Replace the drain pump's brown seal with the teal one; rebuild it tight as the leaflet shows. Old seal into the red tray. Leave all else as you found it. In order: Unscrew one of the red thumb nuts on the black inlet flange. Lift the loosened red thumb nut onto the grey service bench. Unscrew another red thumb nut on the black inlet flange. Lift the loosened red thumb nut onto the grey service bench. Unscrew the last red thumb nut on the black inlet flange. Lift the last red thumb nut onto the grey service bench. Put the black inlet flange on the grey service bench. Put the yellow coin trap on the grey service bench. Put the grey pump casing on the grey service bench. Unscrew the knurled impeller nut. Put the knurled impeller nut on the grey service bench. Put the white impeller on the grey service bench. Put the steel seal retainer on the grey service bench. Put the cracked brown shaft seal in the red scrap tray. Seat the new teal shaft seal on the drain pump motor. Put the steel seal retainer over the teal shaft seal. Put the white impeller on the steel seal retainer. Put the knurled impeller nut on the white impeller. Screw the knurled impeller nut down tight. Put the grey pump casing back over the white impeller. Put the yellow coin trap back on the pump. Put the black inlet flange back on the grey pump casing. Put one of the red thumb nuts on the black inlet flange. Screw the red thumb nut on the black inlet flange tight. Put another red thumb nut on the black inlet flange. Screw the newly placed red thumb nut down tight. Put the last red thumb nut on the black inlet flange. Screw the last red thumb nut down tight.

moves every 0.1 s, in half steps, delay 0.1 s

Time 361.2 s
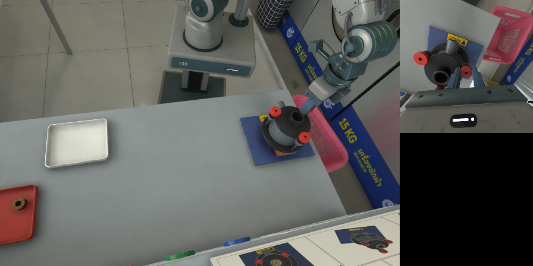C562 R591627338501600500583499555026e557537414

R498502500502534500500e548516521
R498500500500524500500e541514520
hold
hold
hold
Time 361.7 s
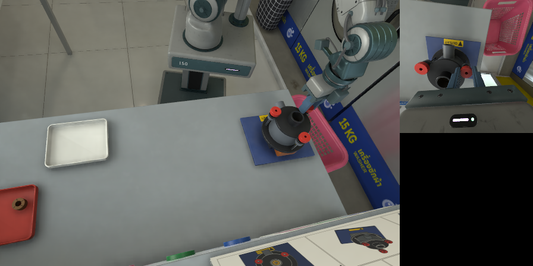C562 R591627339501600500592499538026e566540418

R498500498500504500514
hold
hold
hold
hold
hold
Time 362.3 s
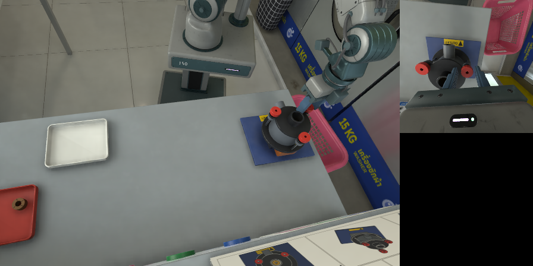C562 R591627338501600500593499536040e566540418

hold
hold
R502500502
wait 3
R500476500e503500507
R498452502500494500500e497494514
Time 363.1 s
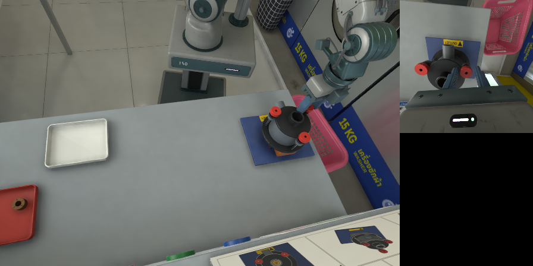C562 R591627338501600500593499536040e566540418

R488444516500466500500
R474450531500434500500
R463456547500410500500
R458460558500400500530
R455462562498396500500
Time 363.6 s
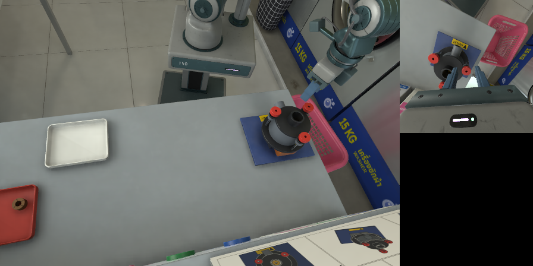C562 R585614346501600500563499578040e551532426

R453464563498396500500
R453466563500396500500
R455468562500398502500
R456472560500404502500
R458476556500412500500
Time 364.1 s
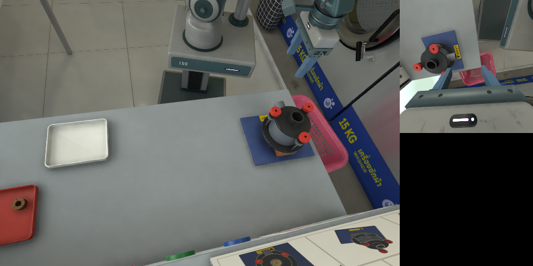C562 R575605361501600500483501598070e529526434

R468482542500432500500
R479488528502454500500e453502508
R491494514502476502500
R497498503
R500500500500500500500
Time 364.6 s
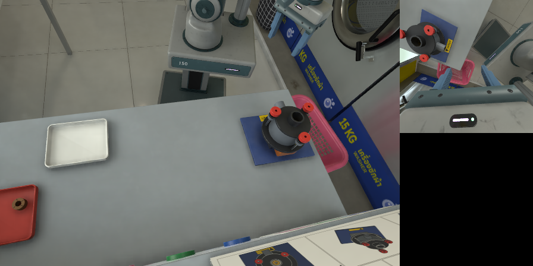C562 R567601371501600500433501575070e513526439

hold
hold
hold
hold
hold
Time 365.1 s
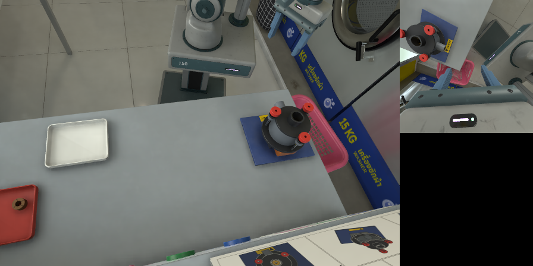C562 R567601371501600500434501575070e513526439

hold
hold
hold
hold
hold
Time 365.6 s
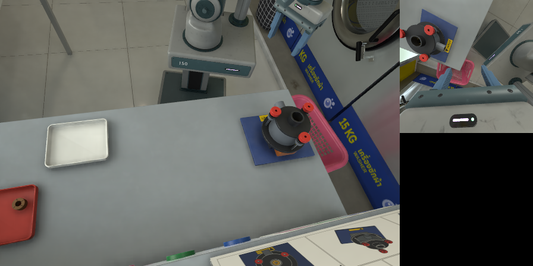C562 R567601371501600500434501575070e513526439

done
